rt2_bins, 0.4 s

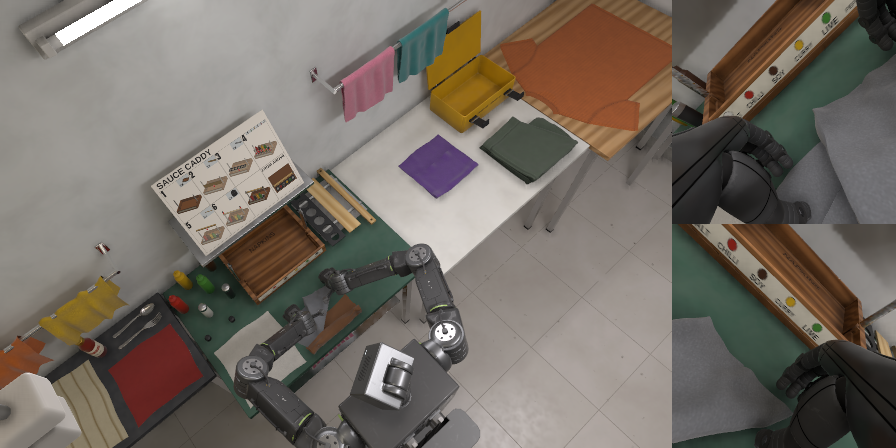R 576 -130 45, -3 0 -100, 100 1 -3, 40, tips 13 13 104, 17 66 105, 3 65 105, -10 66 102, -23 68 92. L 548 34 45, -3 0 -100, -100 0 3, 33, tips 13 -16 105, 17 -62 105, 4 -62 105, -10 -63 102, -23 -65 92. Base. Camera -104 154 1821, 43 -23 -87, -63 -77 -10

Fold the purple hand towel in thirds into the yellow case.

0 129 128 122 128 127 128 129 128 128 128 128 128 128 128 128 128 128 128 128 128 128 128 128 128 122 128 128 128 152 128 128 128 128 128 128 128 128 128 128 128 128 128 128 128 128 128 128
